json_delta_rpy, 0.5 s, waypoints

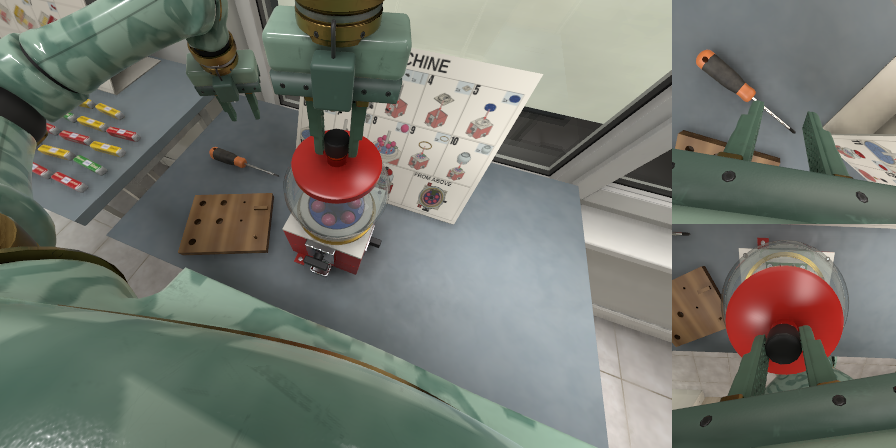R 385 101 275, 0 1 -100, 26 -97 -1, 31. L 520 371 149, 18 12 -98, 50 -87 -2, 40. Base. Head 21 63. Camera 185 23 478, 42 16 -89, 37 -93 0

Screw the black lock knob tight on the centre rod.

{"right": {"position": {"x": 0.0, "y": -0.6, "z": -0.6}, "rotation": {"roll": -0.5, "pitch": 0.8, "yaw": -58.9}, "grip": 0.00}, "left": {"position": {"x": 0.1, "y": -0.2, "z": 0.1}}, "base": {"forward": 0.1, "left": 0.0, "turn_left": 0.0}, "head": {"pan": -0.1, "tilt": 0.0}}
